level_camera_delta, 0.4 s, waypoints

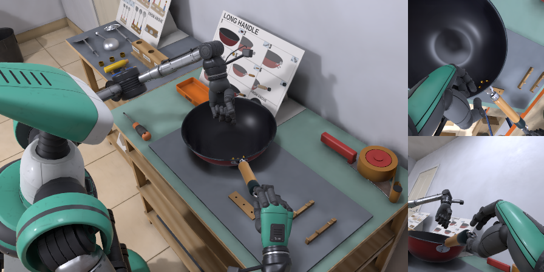R 72 783 605, -18 31 93, 23 -91 35, 24, tips 15 28 124, 23 66 126, 6 67 125, -10 40 66, -22 39 59. L 25 765 874, 16 37 -91, -5 -92 -39, 5, tips 18 -32 107, 18 -62 108, 6 -44 74, -10 -41 66, -21 -39 60. Base. Camera 952, -5 68 73, 100 8 0

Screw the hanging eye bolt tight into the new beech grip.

R501500500500500500492t500504500i500494500m500496500r500500500l500500499 L500500500500500500499t500500500i500500500m500500500r500501500l500500500 B500500500
